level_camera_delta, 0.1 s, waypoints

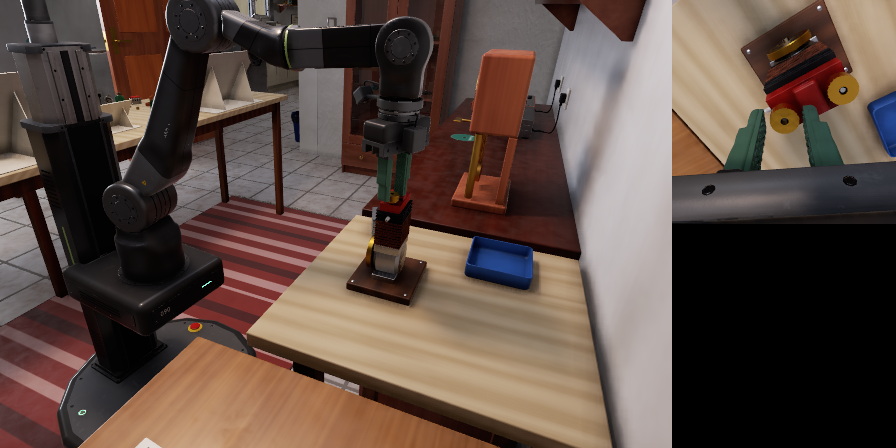R 101 256 643, 1 100 0, 74 0 67, 31. Base. Camera 448, 1 45 89, 100 -2 0

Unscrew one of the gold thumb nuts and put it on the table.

R499500500500598500500 B500500500
